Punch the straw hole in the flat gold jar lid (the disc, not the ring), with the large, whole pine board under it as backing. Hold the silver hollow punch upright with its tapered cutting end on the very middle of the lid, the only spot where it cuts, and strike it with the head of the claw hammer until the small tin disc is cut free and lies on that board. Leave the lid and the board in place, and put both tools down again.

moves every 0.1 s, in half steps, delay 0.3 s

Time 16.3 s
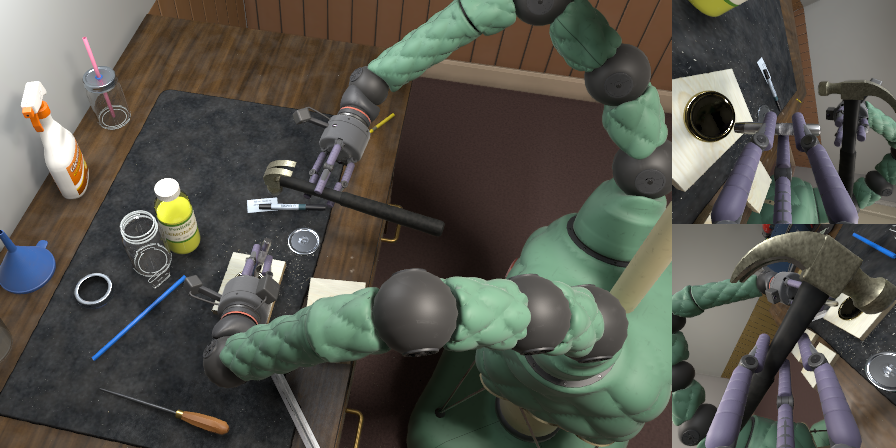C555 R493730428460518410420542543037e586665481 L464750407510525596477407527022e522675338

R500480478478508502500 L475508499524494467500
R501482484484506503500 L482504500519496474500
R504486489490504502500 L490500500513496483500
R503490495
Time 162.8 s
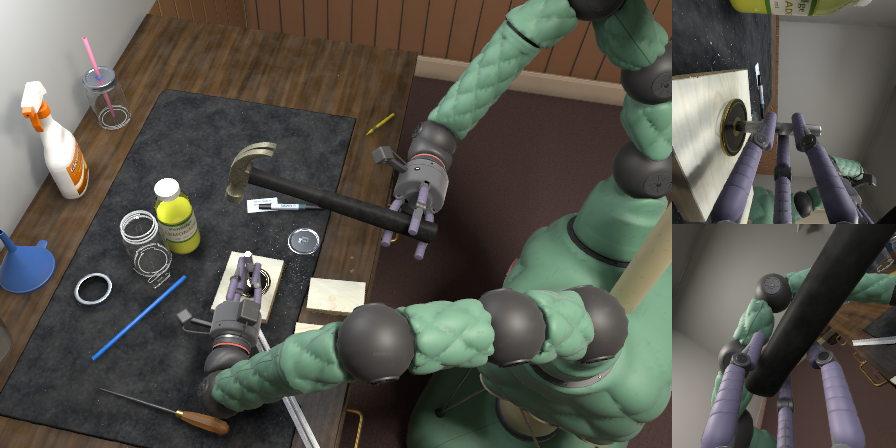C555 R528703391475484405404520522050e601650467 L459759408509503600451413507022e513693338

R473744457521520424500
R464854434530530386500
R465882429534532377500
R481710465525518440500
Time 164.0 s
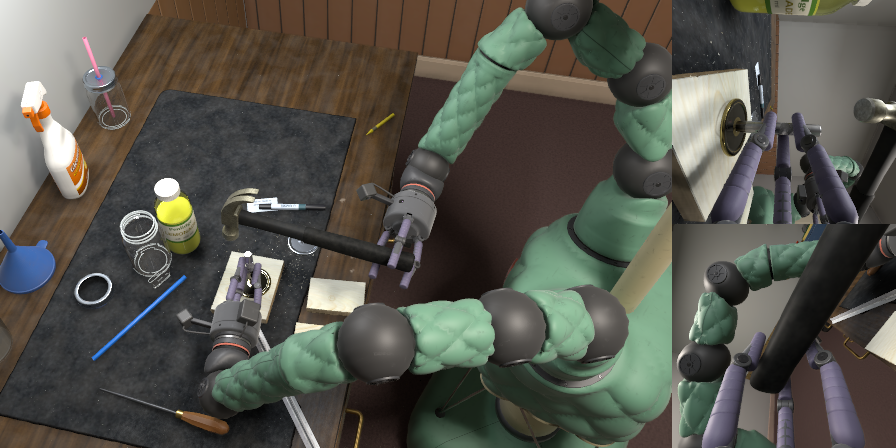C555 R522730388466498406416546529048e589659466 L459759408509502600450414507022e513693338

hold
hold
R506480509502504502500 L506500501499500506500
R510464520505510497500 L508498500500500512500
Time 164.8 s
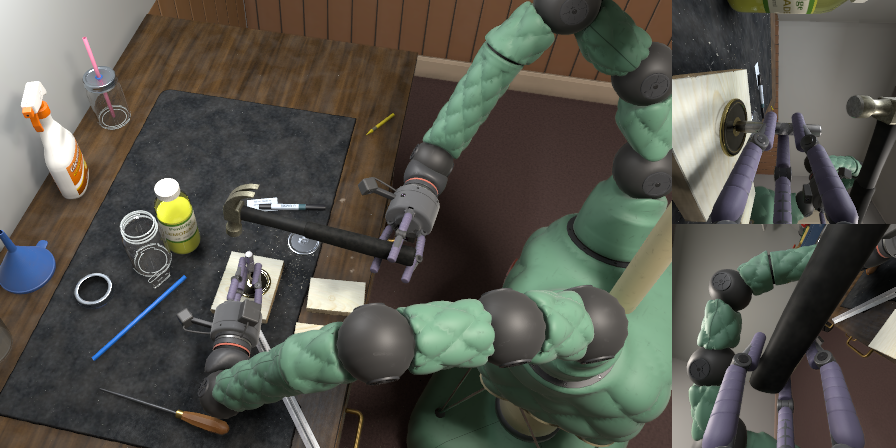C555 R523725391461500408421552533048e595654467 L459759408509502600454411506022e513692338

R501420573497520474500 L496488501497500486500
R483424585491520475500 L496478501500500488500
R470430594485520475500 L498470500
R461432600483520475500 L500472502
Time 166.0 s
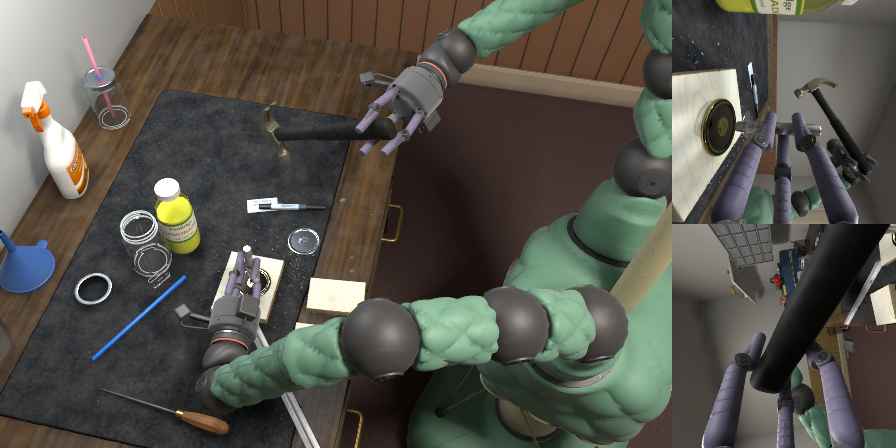C555 R512694432436511423480593530048e626641475 L459755408509502600451413507022e514690338

R449490610471516475500
R449490610471516475500
R449492610471516475500
R449490610471516475500
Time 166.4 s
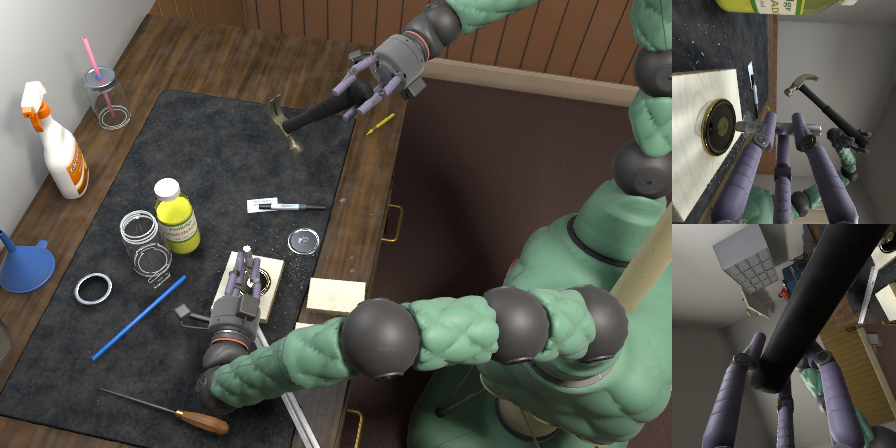C555 R504692450432509427499599513048e622644480 L459755408509503600451413507022e514690338

R449490610471516475500
R449492610471516475500
R452496604471516477500
R463500581478512484500
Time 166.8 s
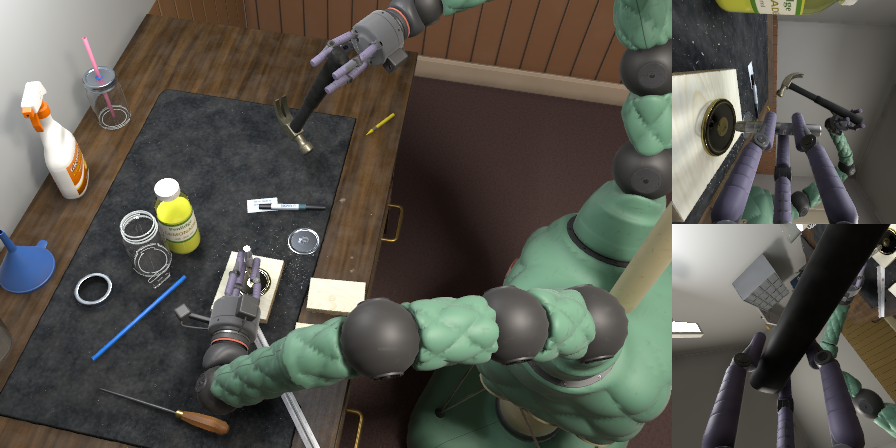C555 R495691468427508432517598493048e615649486 L459755408509502600451413507022e514690338

R481498547488508492500
R494496520
R501494504500502500500
hold
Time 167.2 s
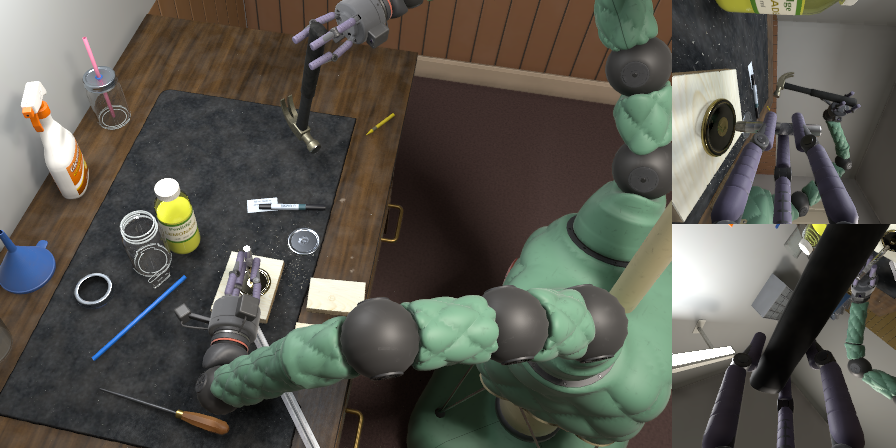C555 R488692482424507436528594478048e610653490 L459755408509503600451413507022e514690338

R504494501500500500500
hold
R504494501502500500500
hold
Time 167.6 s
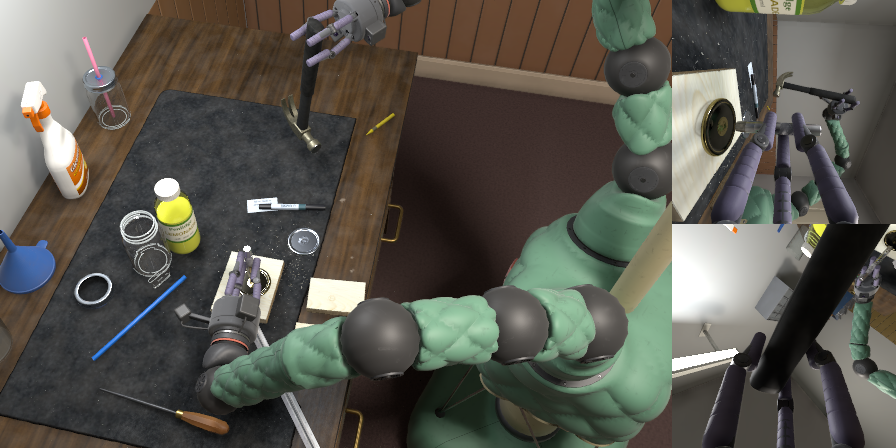C555 R488692483423507436528593477048e610653490 L459755408509502600451413507022e514690338

R504494499502500500500
hold
R504494499502500500500
hold
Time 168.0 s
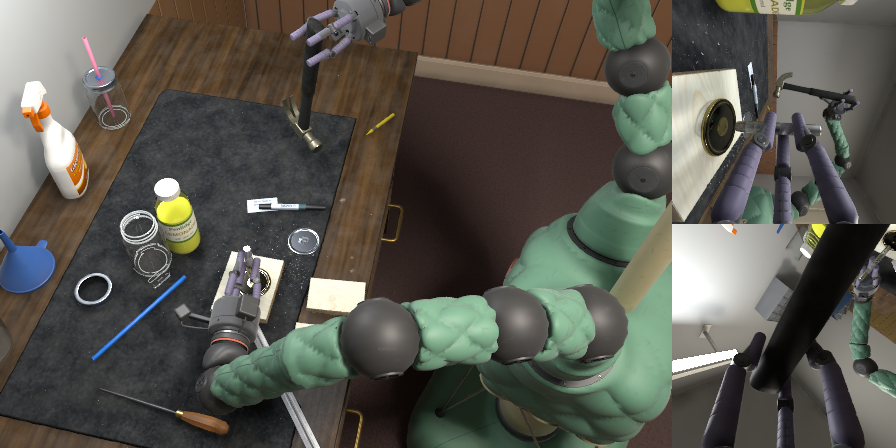C555 R488692483423508436529593477048e610653490 L459755408509502600451413507022e514690338

hold
hold
R500498508500508500500
R495500515496516499500
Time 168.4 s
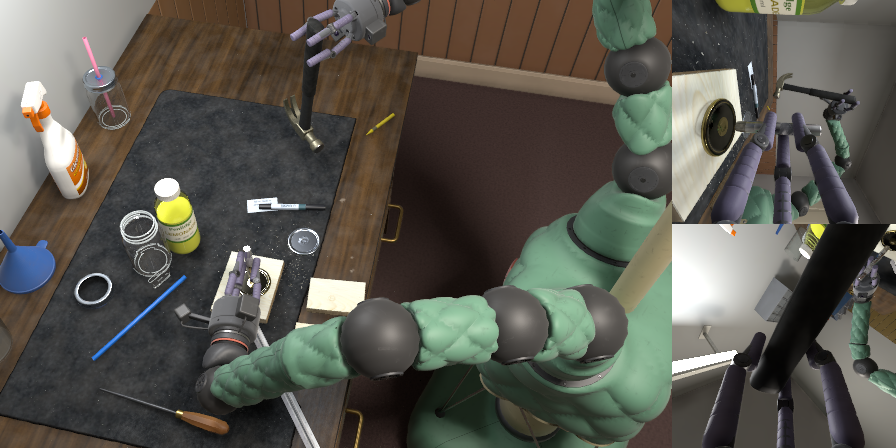C555 R488692483423509436530593477048e610653490 L459755408509502600451413507022e514690338

R490504522493528497500
R488506529491536496500
R484508532491540496500
R487510535491540494500
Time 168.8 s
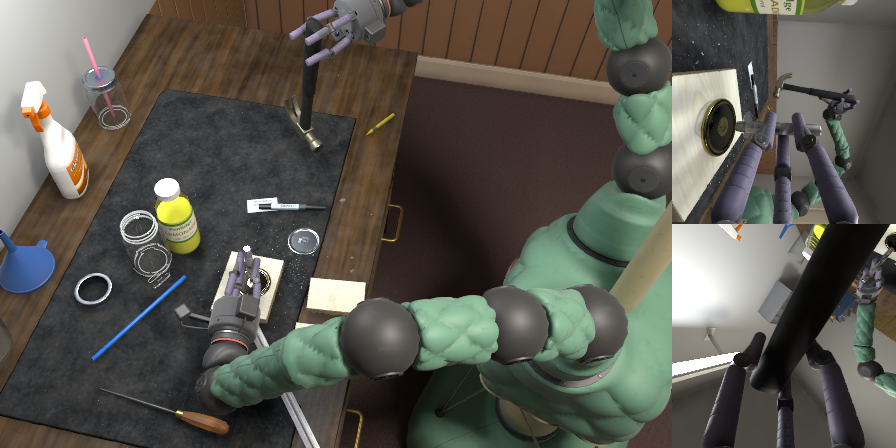C555 R487692484419508442529592473048e611653490 L459755408509502600451413507022e514690338

R489518539489540494500
R495524544487540495500 L502496500
R500532543487536495500
R504534538489528496500
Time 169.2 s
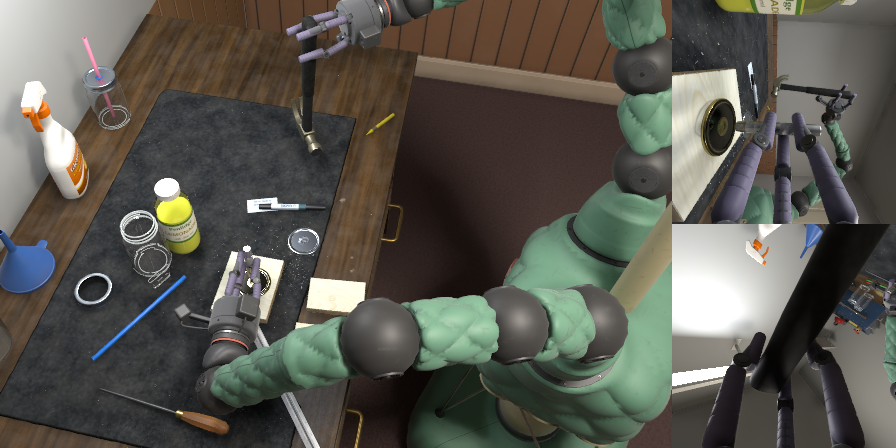C555 R484695490408507461524589461048e614651488 L459755408509502600451413507022e514690338

R505528525493518497500
R505522513
R505514505
R504510501500500498500
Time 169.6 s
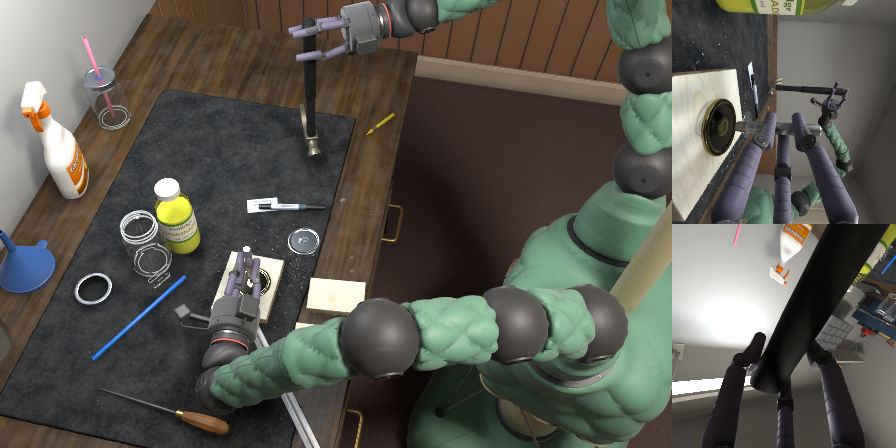C555 R483701496403507476518586452048e614651488 L459755408509502600451413507022e514690338

hold
hold
hold
R502500500500500498520
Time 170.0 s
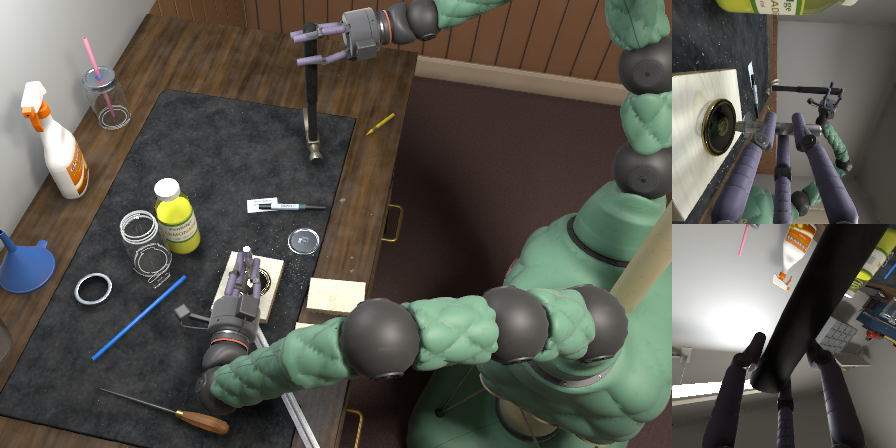C555 R483703497403507478518585451048e614651488 L459755408509502600451413507022e514690338

R502500502500500500500
hold
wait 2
R504496499
hold
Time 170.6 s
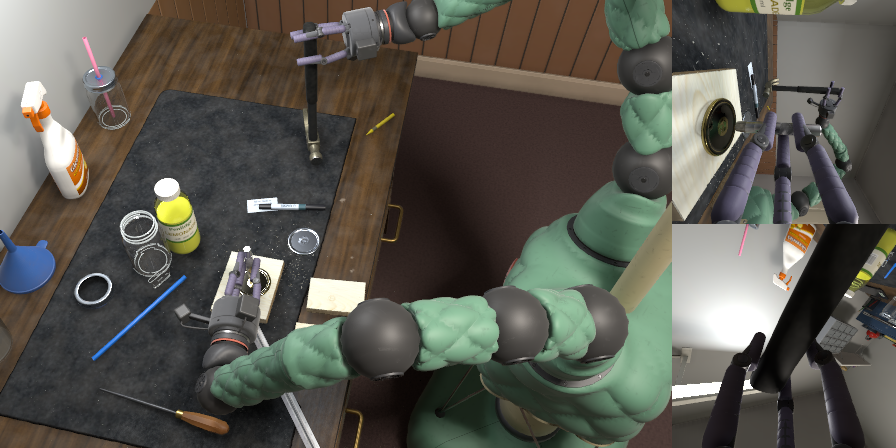C555 R483703497403507478518585451059e614652489 L459755408509502600451413507022e514690338

hold
hold
hold
R502504502500502502500
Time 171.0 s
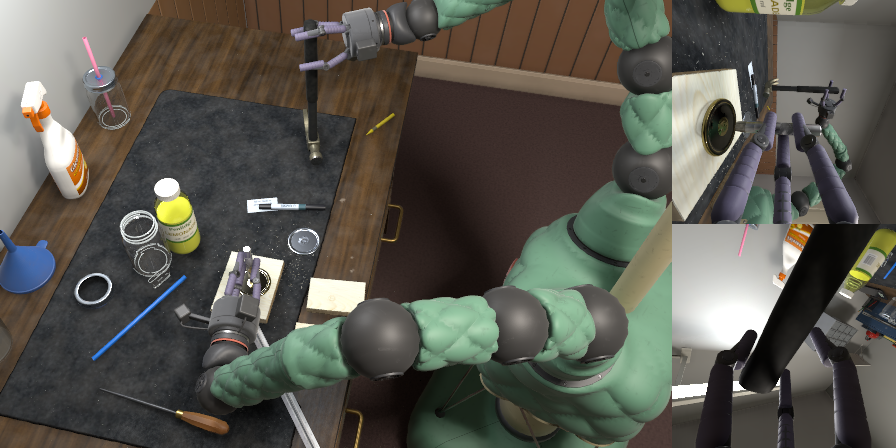C555 R483703497403507478518585451068e614652489 L459755408509502600451413507022e514690338

R503512504501504504500
R503520504501508506500
R505526503499508506500
R504528501500508508500
R505528503500508508500
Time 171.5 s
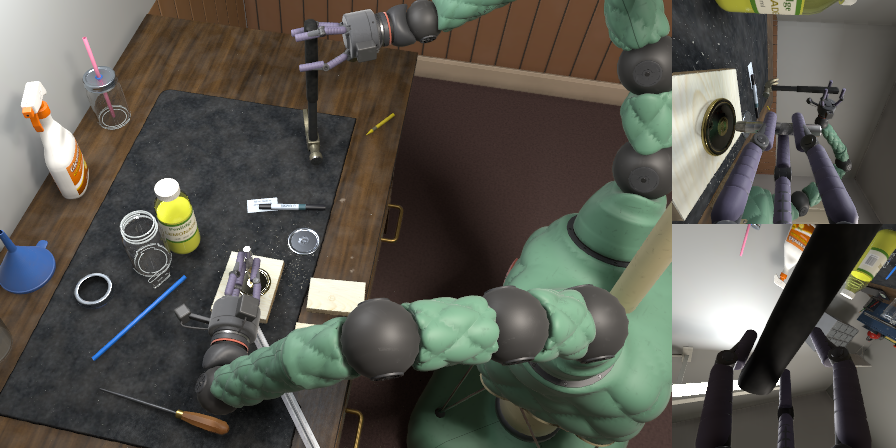C555 R483705497402506479516586451068e613652489 L459755408509502600451413507022e514690338

R503526504499510506500
R503524505501508506500
R505514503501506504500
R505506503
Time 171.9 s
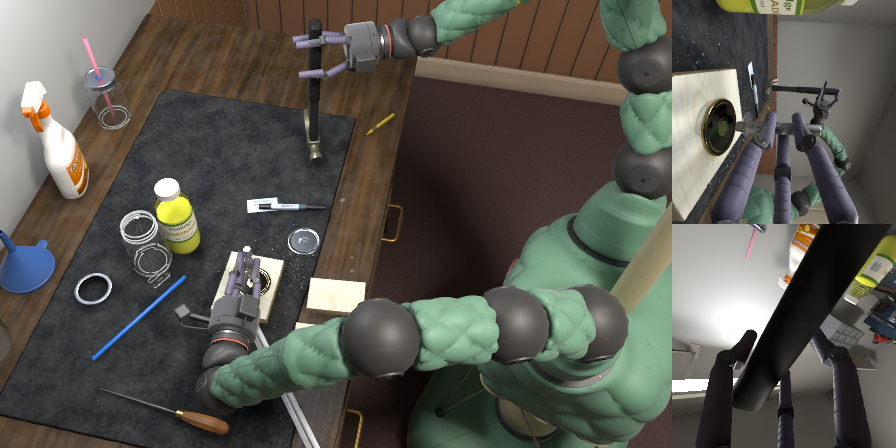C555 R484710498401502484510586450068e611654490 L459755408509502600451413507022e514690338

hold
hold
R502496502500500500460
R502496502500500500460
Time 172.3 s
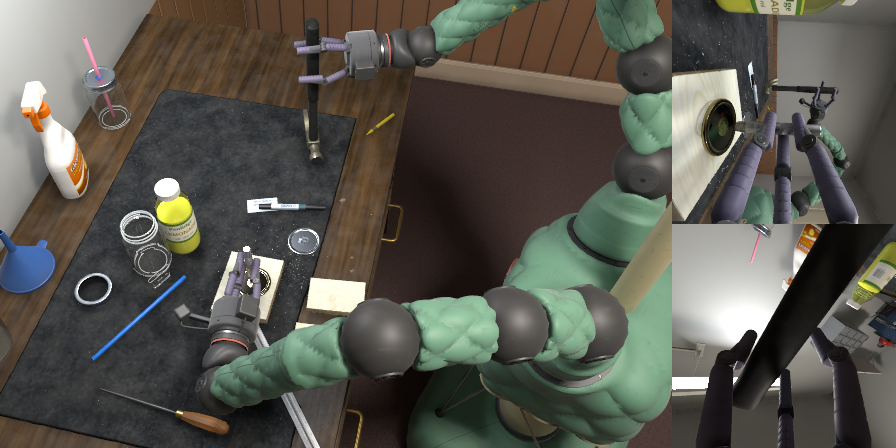C555 R484712498401500487507587451068e610655490 L459755408509502600451413507022e514690338

R502496500500500500460
hold
R504498499500500500460
R504498499498500500460
R504498499500500500460
R504498499500500500460
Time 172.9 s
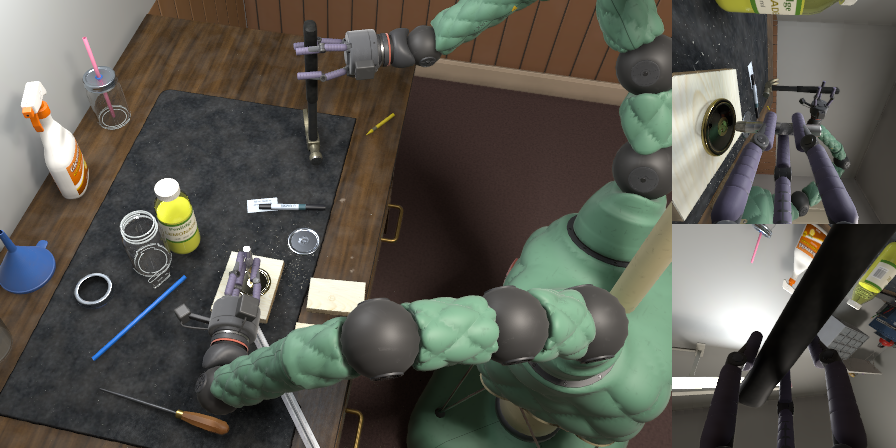C555 R484712498401500487507587451049e610655490 L459755408509502600451413507022e514690338

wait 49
R502488498500498502500
R502476491502496502500
R503454483504492501500
R505434476507488503500
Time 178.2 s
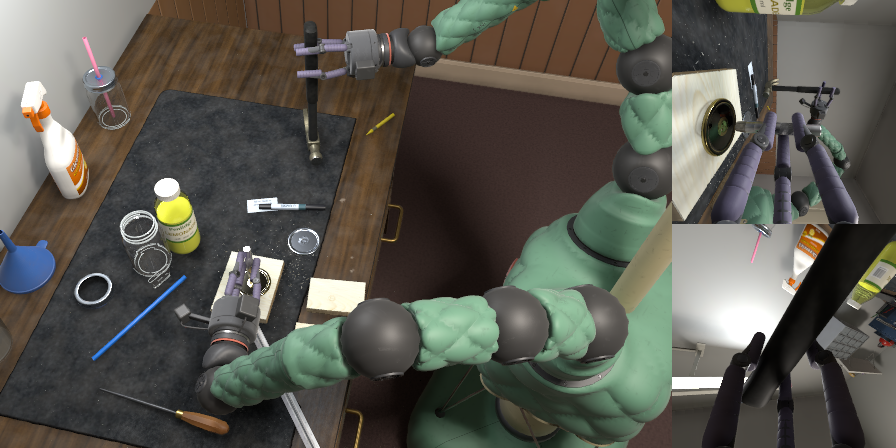C555 R484712498401500487507587451049e610655490 L459755408509502600451413507022e514690338

R510430459516484507500
R514444440523480512500
R519460423529478514500
R525472409532478516500
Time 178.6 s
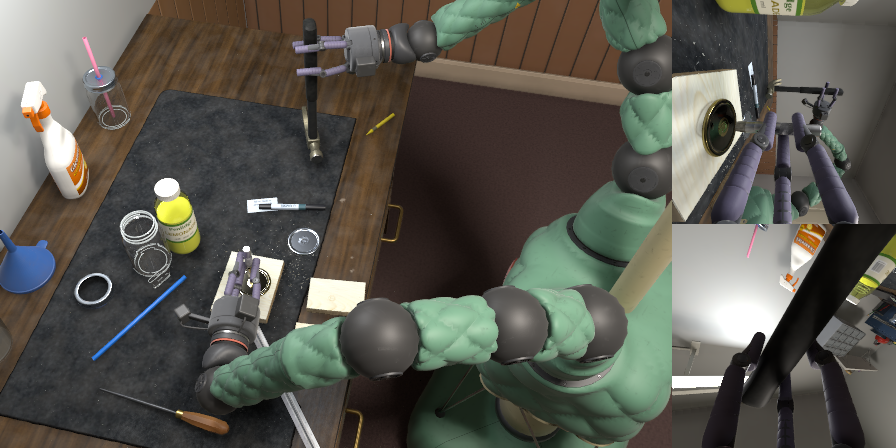C555 R484706495402501482510588453049e613652488 L459755408509502600451413507022e514690338

R529476402534478518500
R531476400536476517500
R531480400538476517500
R529480400538476517500
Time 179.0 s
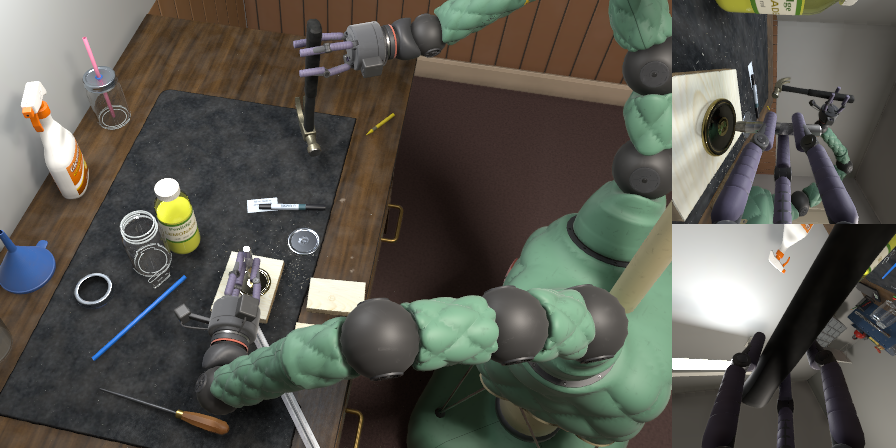C555 R487700482404497471507595468049e615650485 L459755408509502600451413507022e514690338

R529482400538476519500
R529480400538476519500
R531478400538476519500
R531480400538476519500
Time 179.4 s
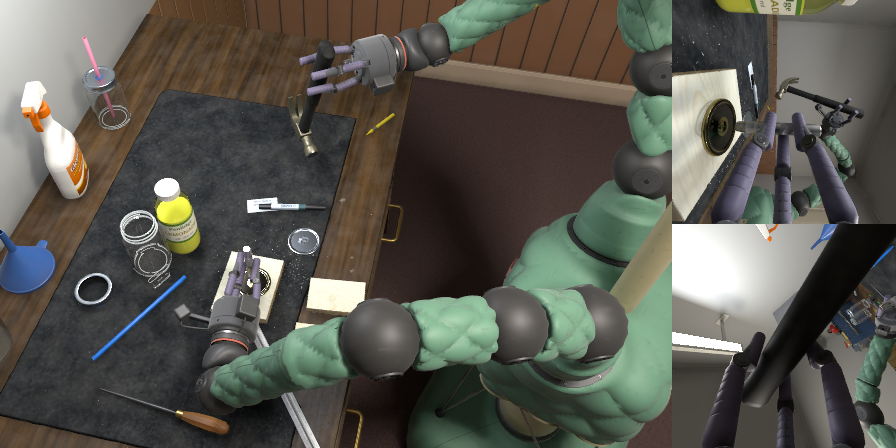C555 R491698466409496458501599488049e617648482 L459755408509502600451413507022e514690338

R533484401539476521500
R534490403537476523500 L504500501
R537502409536476525500 L504504499
R541512412532474528500 L504508499
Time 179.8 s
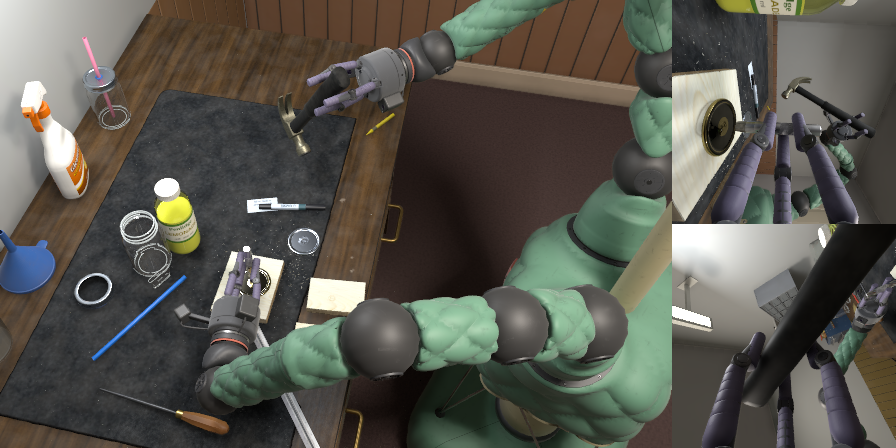C555 R495695450416497446492599508049e618646478 L459755408509502600451413507022e514690338

R544522416530474529500 L502510500
R545526418529474531500 L502512502
R545526420529476531500 L502512502
R547528417529476533500 L504510499
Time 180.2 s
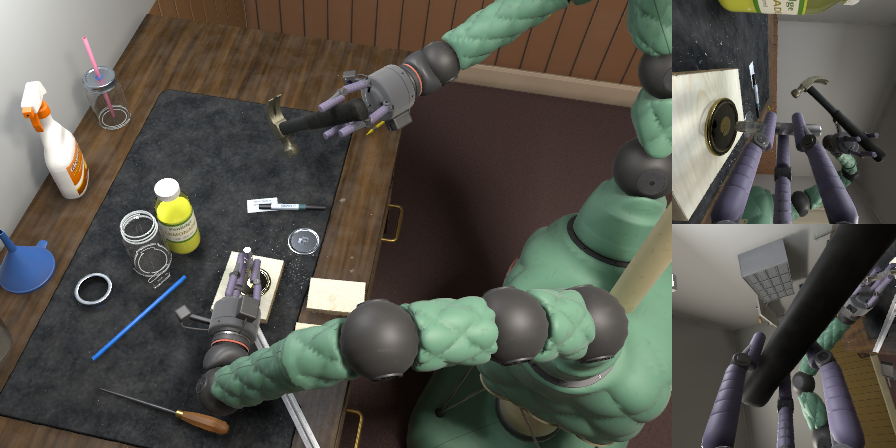C555 R501697434425498434476594523049e617646476 L459756407509502600451413507022e513691338

R547528419529476533500 L504508499
R547530419529474533500
R547530419529474533500 L502502502
R545532418527474533500 L502500502498500498500
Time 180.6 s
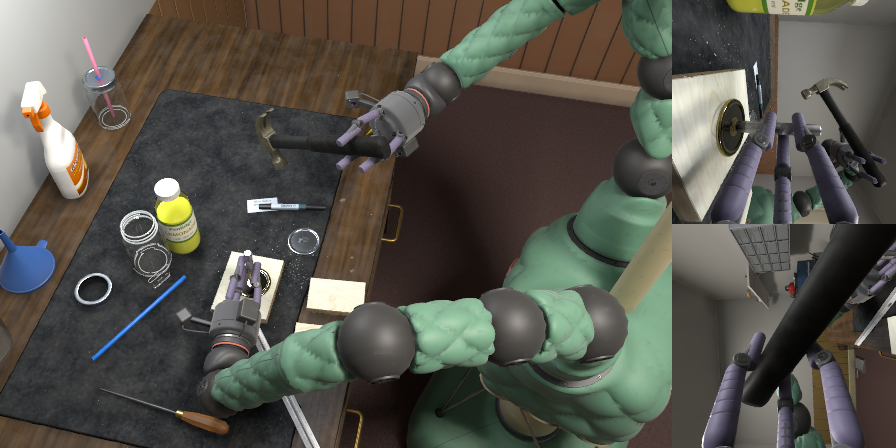C555 R508702421435496424458585531049e613647474 L459758407509502600451413507022e513693338

R537540411526476536500
R528550405524476536500
R517560394522476538500
R509568392520476537500
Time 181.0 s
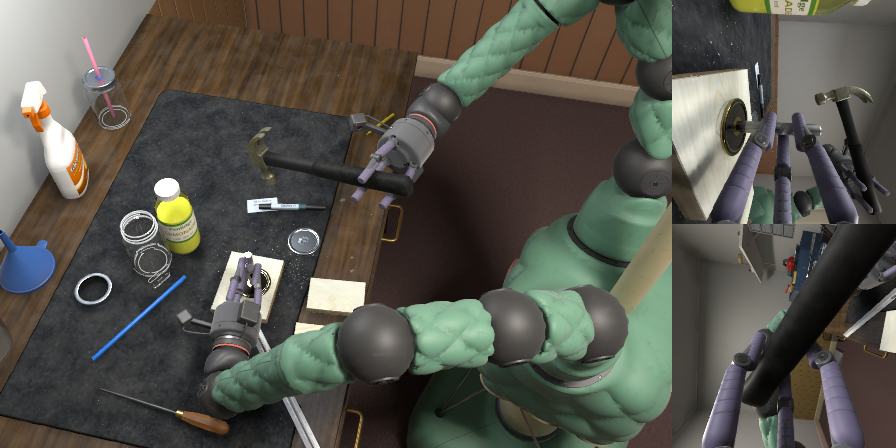C555 R515708407448498415440572535048e608649471 L459759407509503600450413507022e513693338

R503562405517480533500
R502548428513486526500
R501526457510494518500
R502510481
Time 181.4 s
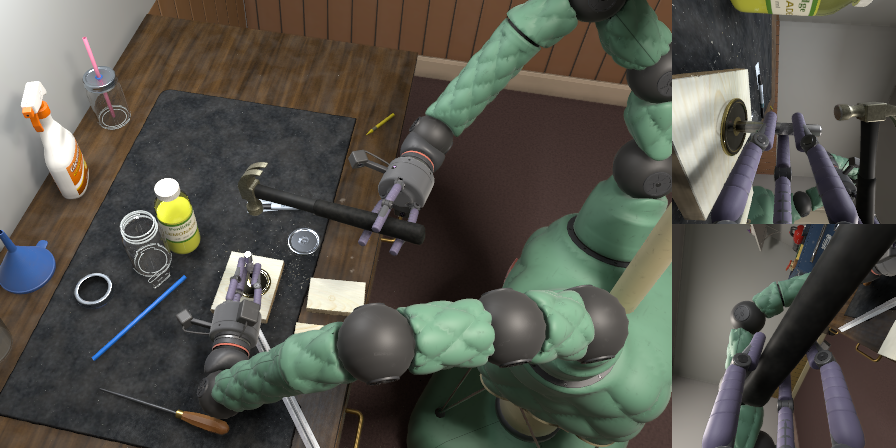C555 R517718390461499408424556532048e595655464 L459759407509503600450414507022e513693338

hold
hold
R502494502502500512500
hold
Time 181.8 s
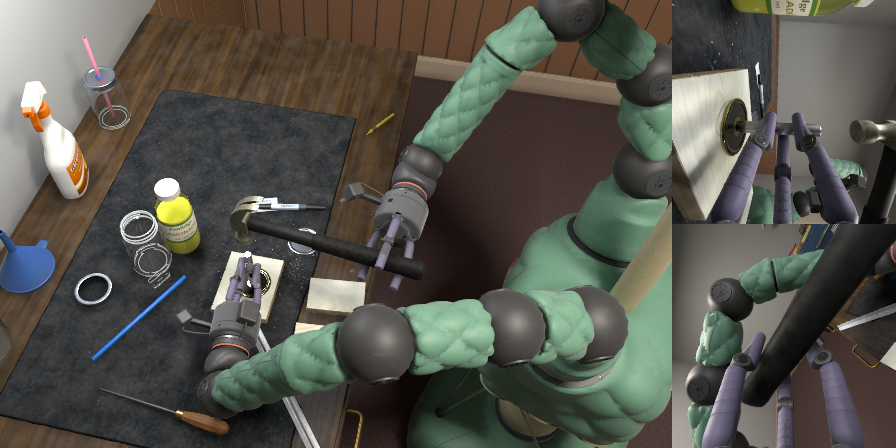C555 R517724383465500406419550530048e591657461 L459759407509503600450414507022e513693338

R502494502505500513500
hold
hold
hold
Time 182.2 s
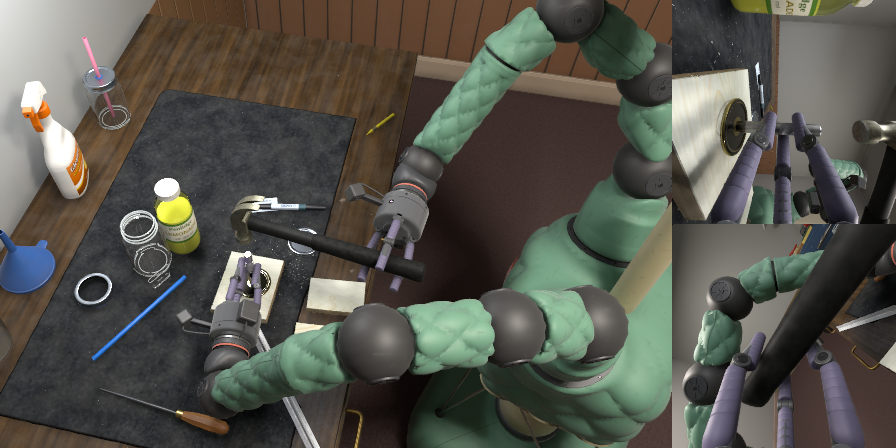C555 R517724383465499406418548530048e591657461 L459759407509503600450414507022e513693338

R511434514497494535500
R520374527490488559500
R524336536487484576500
R527342533488484572500
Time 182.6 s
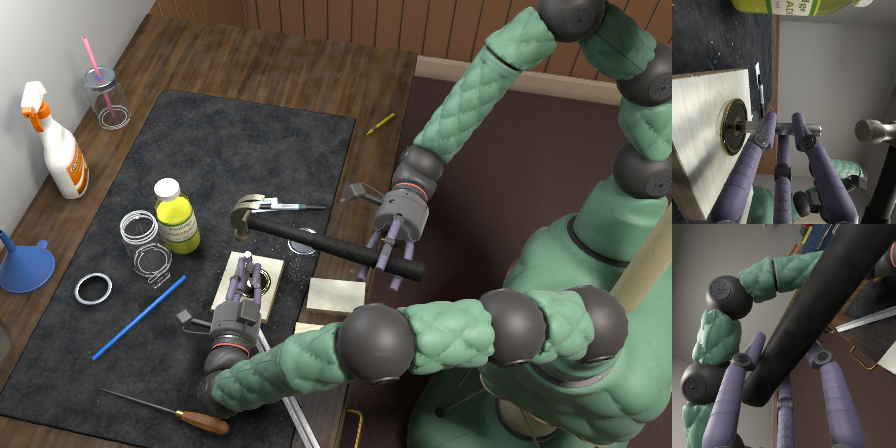C555 R517722383466498406416546530048e591657462 L459759407509503600450414507022e513693338

R524378526489486555500
R515436515494492532500
R491592487506506478500
R470752461519520425500
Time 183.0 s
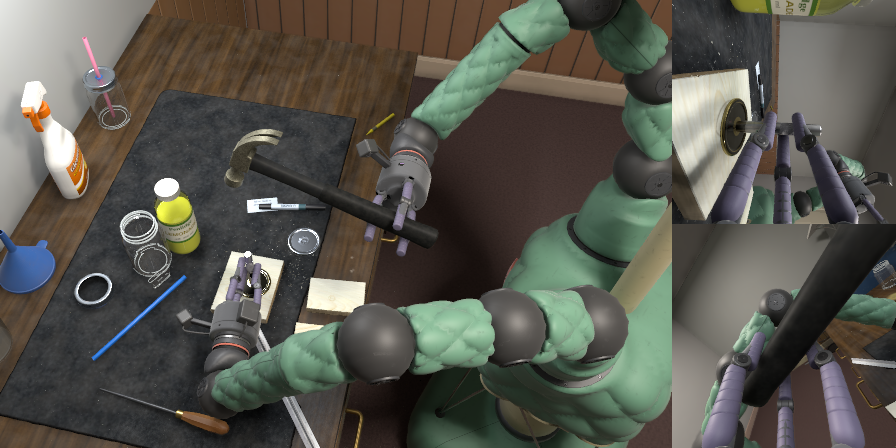C555 R520698388478481404403514520048e598652464 L459759407509503600450414507022e513693338

R462858442528528388500
R463886440533530381500e344634456 L502500500500500500500
R479748466526520427500e402590469
R499532506503504473460e486506503
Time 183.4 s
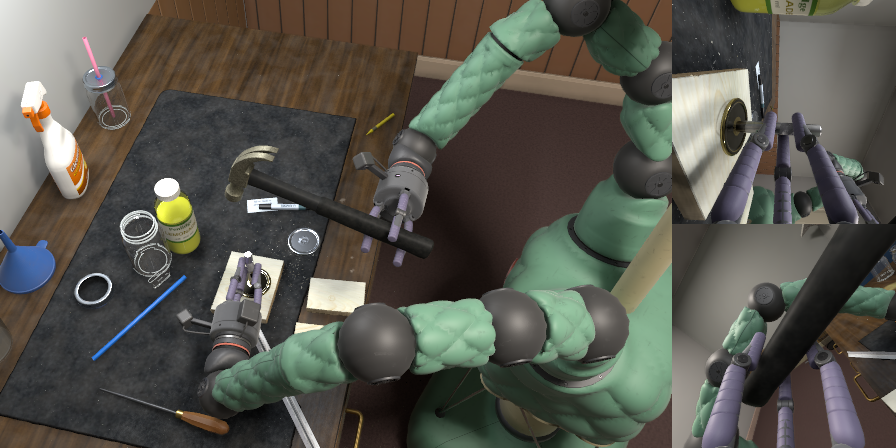C555 R516725384468494406413541527048e587661462 L459759407509503600450414507022e513693338

R521366533479488508460
R524340536474488513460
R517386521484492511460 L502500502
R509452506493498506490 L502500502
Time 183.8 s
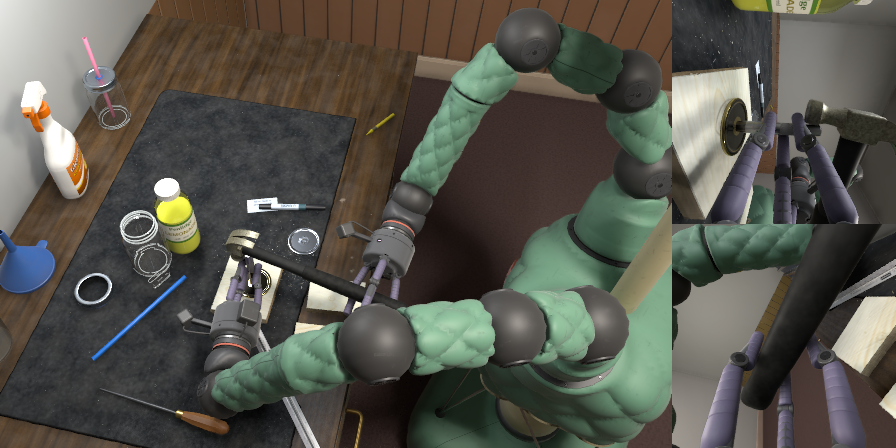C555 R513743382463506407418546535050e580667461 L459759407510502600450414507022e513693338

R502480502496500503490
R500488502499500504490
hold
R502492502504500511500
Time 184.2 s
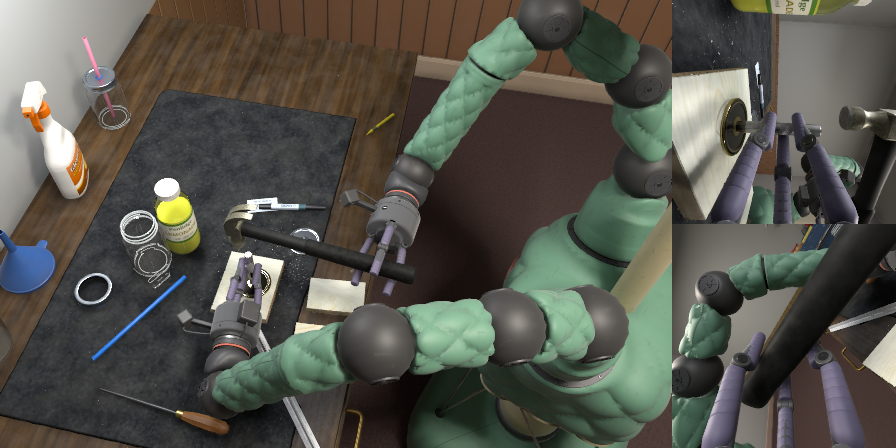C555 R515730385466498406416546529049e585662463 L459759407509503600450414507022e513693338

hold
R502494502505500513500
hold
hold
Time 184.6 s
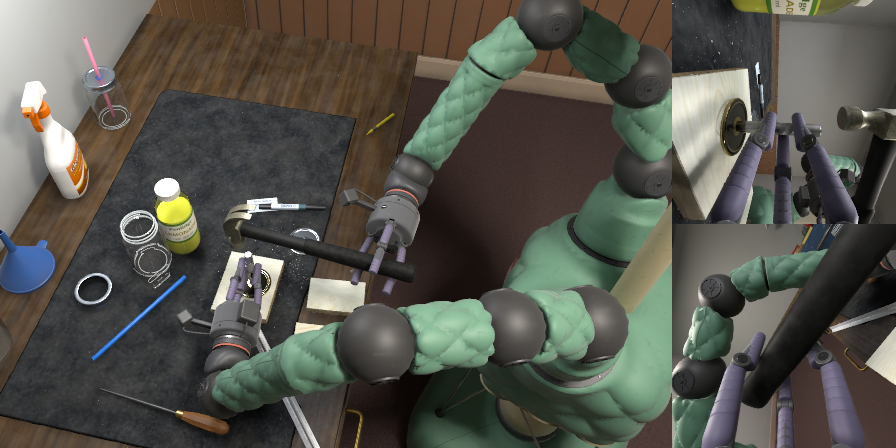C555 R514729385466497406416546529049e585662463 L459759407509503600450414507022e513693338

R502494500504500509500
R502494500
hold
hold
R513422505498496533500
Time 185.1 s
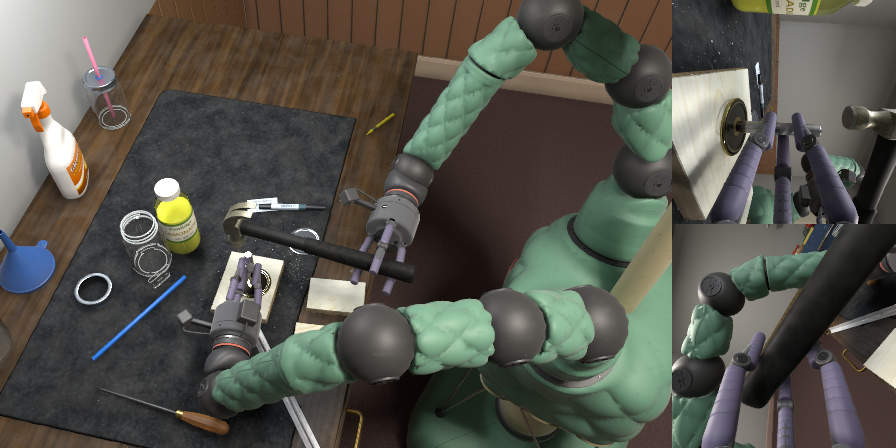C555 R514730385466497406415545529049e585662463 L459759407509503600450414507022e513693338

R527352511493490555500
R533304514490488569500
R535312513491486567500
R528352509492488553500
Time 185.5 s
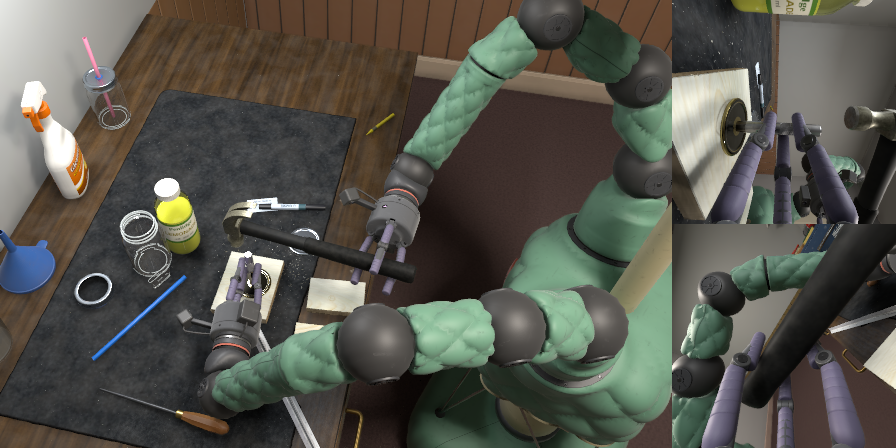C555 R515725385467494406413540528049e589659463 L459759407509503600450414507022e513692338

R519418504496494531500
R498584488505506476500
R480750471517520423500
R471860459524526387500
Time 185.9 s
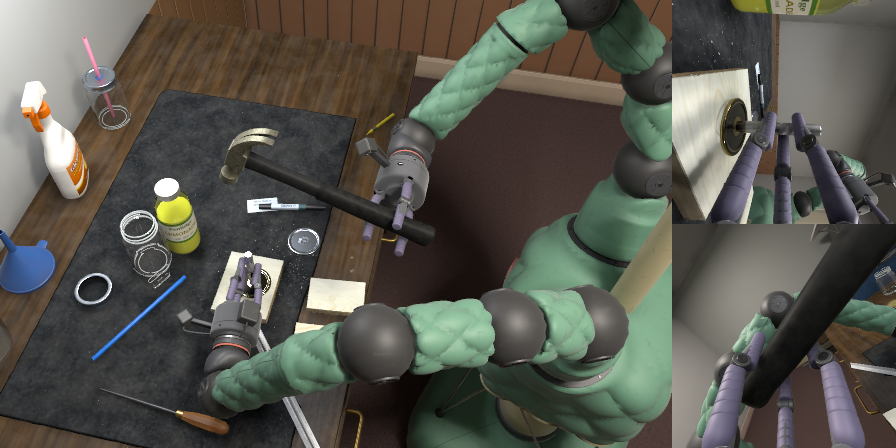C555 R520697387478481404403511520049e598651463 L459759407509503600450414507022e513693338

R473884458529528380500
R485748476522518428500
R497534507501504473500
R516340529473492508460 L500500500
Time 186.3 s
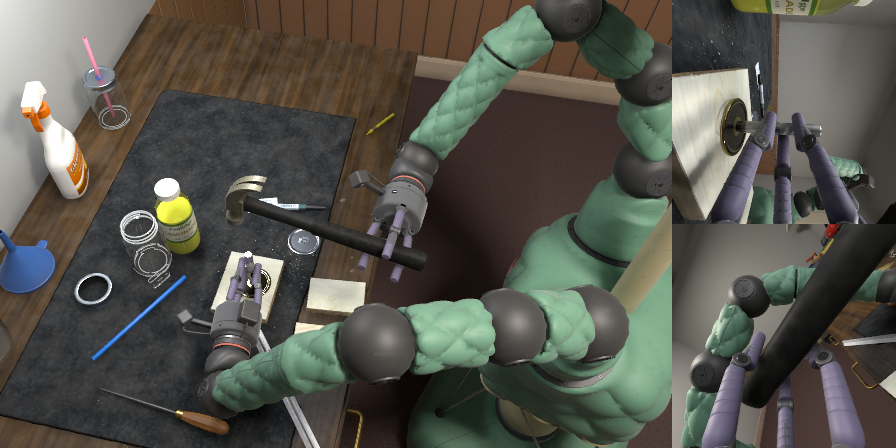C555 R516734382465499406418549530049e581665460 L459759407509503600450414507022e513693338

R528248537467486537460
R535230532473484559460
R537260521481486565490
R534304518483488558490
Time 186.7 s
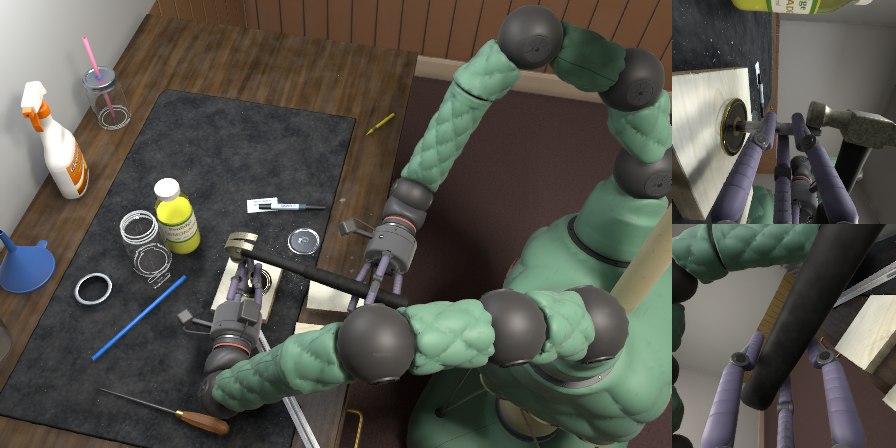C555 R514738383466503406416544532049e584663462 L459759408510502600450414507022e513693338

R527350513487490547490
R515442503496496521500
R493616485510508467500
R475776468520520416500
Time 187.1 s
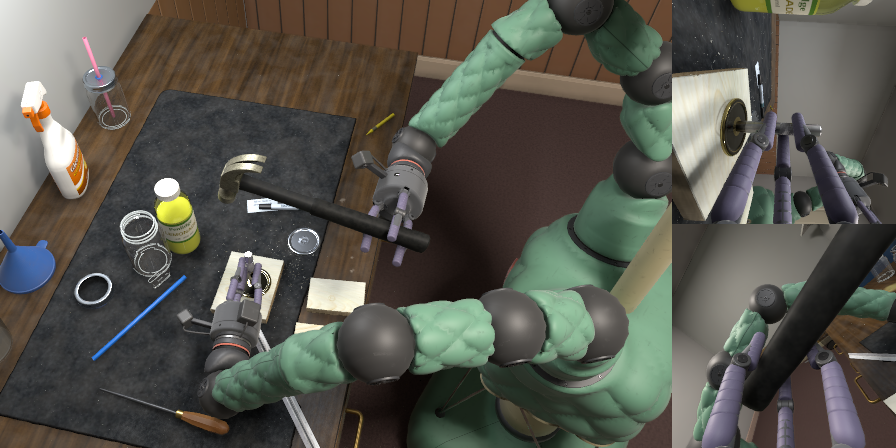C555 R519701386476482405404519521049e598652463 L459759408509503600450414507022e513693338

R471870459526526385500
R476876460529526382500
R486702482521514443500
R503494514496502478500
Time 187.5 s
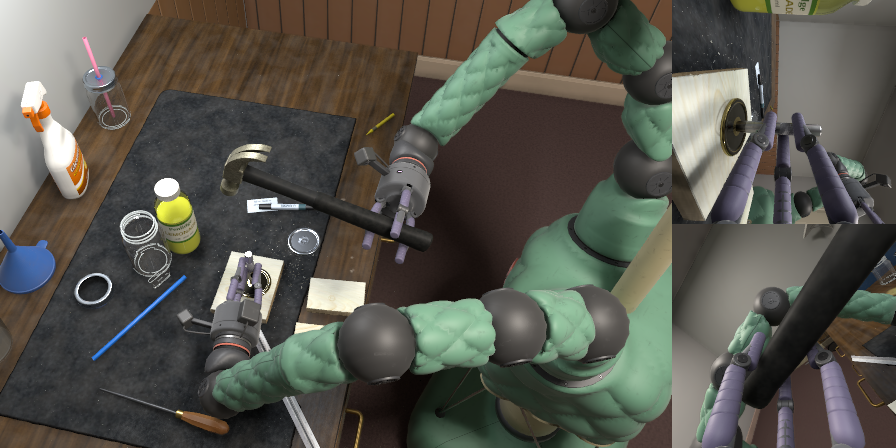C555 R517721384468492406412540526049e586661461 L459759408509503600450414507022e513693338

R511350534477496509460e552434526
R510342531476494515460e551436522
R507394515482498504490
R507458505492500500490
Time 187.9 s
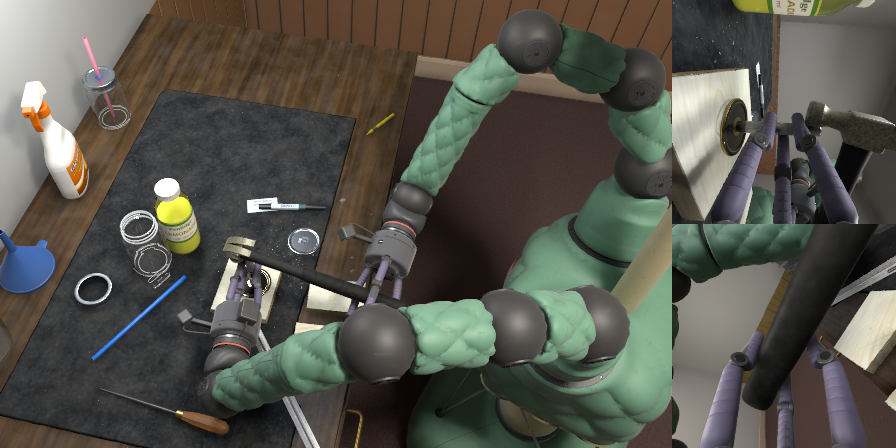C555 R514746381464508407418544535050e581667461 L459759408509503600450414507022e513693338

R502480502496500501490
hold
hold
R502492502505500513500
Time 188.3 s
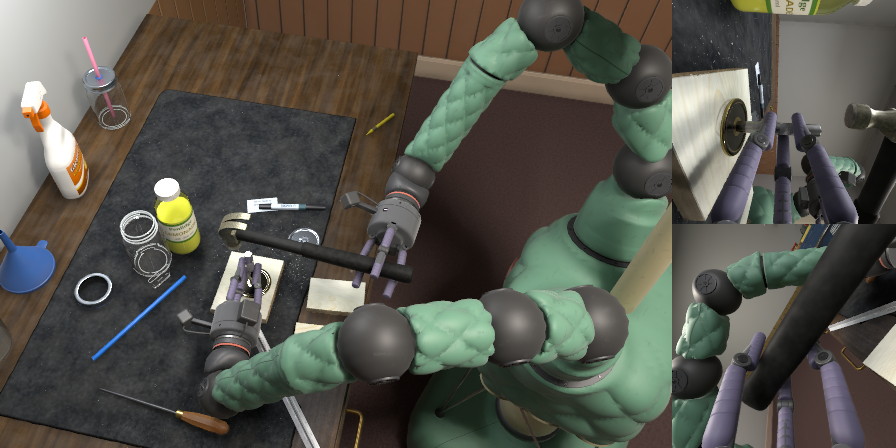C555 R515730384466498406417547529048e585661462 L459759408509502600450414507022e513693338

R502494502505500513500
R502494502505500513500
R502494502505500513500
hold
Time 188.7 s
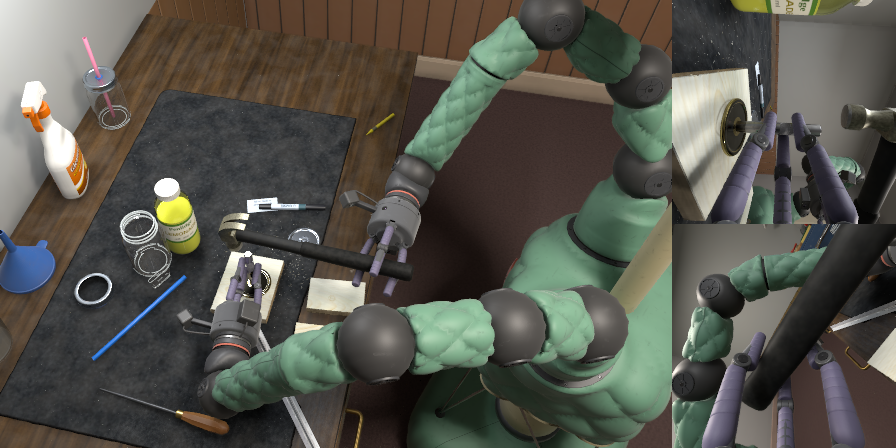C555 R515729384466498406417547529048e585661462 L459759408509503600450414507022e513693338

hold
R502494500502500510500
hold
hold
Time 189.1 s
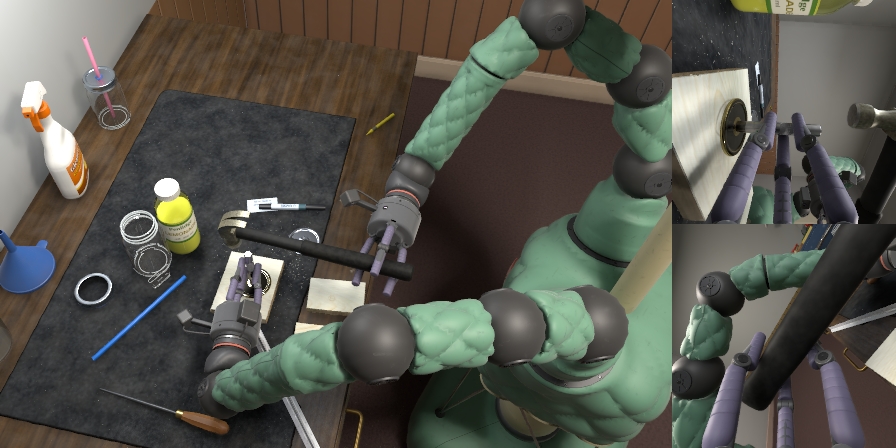C555 R515729384466498406416545530048e585661462 L459759408509503600450414507022e513693338

R506484499 L506500501500500508500
R512472498504500507500 L510498500501500514500
R518458496503502505500
R521452494 L504498499499500504500
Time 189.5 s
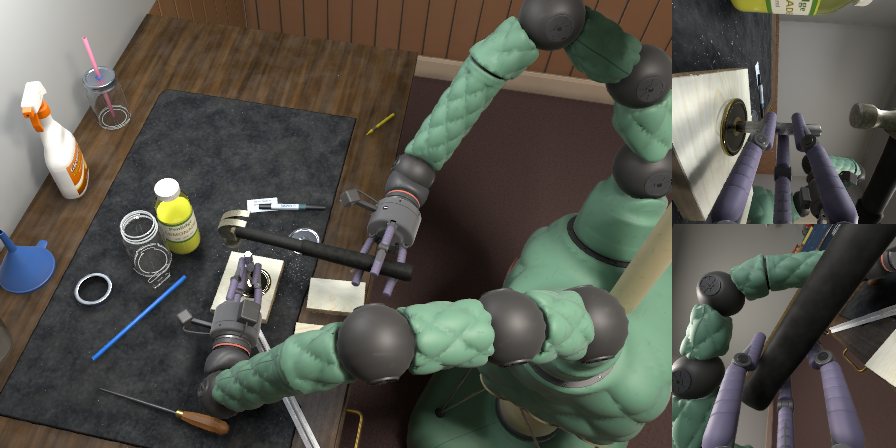C555 R515729384466498406415545529048e585661462 L459759408509503600450414507022e513693338

R521452494503500505500 L500494500499500494500
R519456494 L496488501498500490500
R514468497503500505500 L498480500498500490500
R508480498504500507500 L500474502
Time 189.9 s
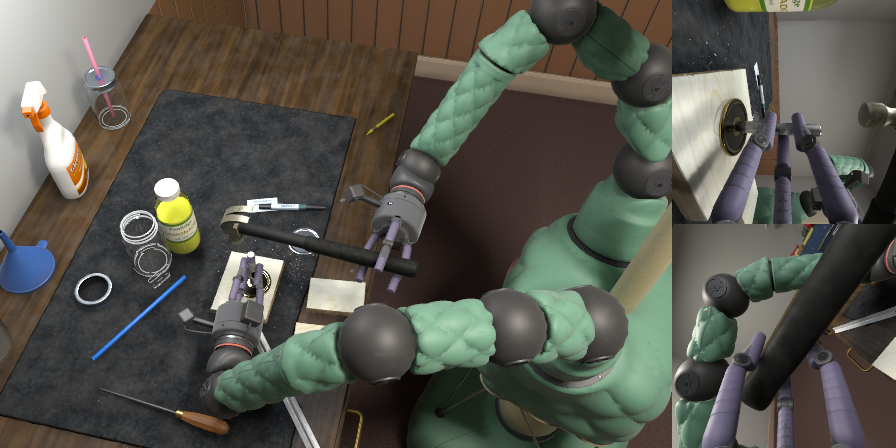C555 R517724383465499406417546531048e591656462 L460759407509502600454411506022e513692338

L502478502
hold
L502492500
hold
